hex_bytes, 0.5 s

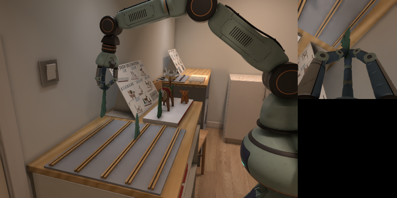R -191 212 891, -18 98 2, -98 -18 11, 0, tips 0 -9 145, 4 5 145, -5 5 144. Base. Camera 422, 0 29 96, 100 0 0

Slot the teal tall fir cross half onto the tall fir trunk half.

6605915AB8678B63AAB87800800800800800800800800800800800800
